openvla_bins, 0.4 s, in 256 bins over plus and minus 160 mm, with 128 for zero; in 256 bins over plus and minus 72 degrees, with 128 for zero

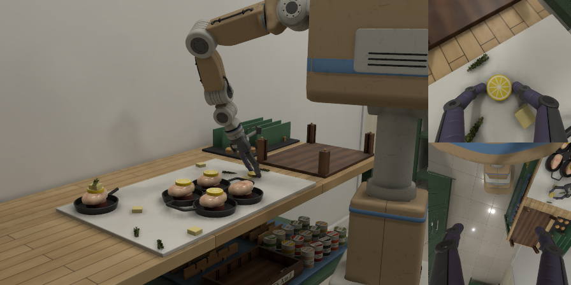R 565 -362 1506, 0 97 24, -90 -10 42, 126, tips 0 -74 146, 0 74 147. L 137 98 1756, 43 83 36, 33 23 -91, 46, tips 0 31 146, 0 -32 147. Base. Camera 544, 0 -97 -24

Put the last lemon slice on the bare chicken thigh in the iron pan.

128 128 128 128 128 128 255 128 128 128 128 128 128 128 125 125 128 128 128 54 128 127 127 128 132 126 128 128 128
